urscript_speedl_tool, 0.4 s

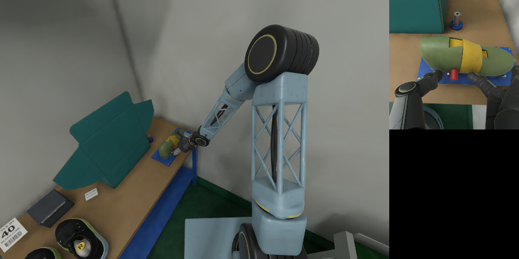R -116 746 583, -58 75 31, 47 0 88, 57, tips 0 -38 176, 30 124 157, 0 42 179, -30 124 158. Base. Camera 811, 0 71 71, 100 0 0

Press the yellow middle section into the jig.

speedl(in_tool([0.046, 0.001, -0.142, 0.00, 0.00, 0.00]), a=5)
rq_move(170)
set_thumb([0.000, 0.000, 0.000])
set_index([0.000, 0.000, 0.000])
set_middle([0.000, -0.011, -0.002])
set_ring([0.000, 0.000, 0.000])
set_base([0.000, 0.000, 0.000])
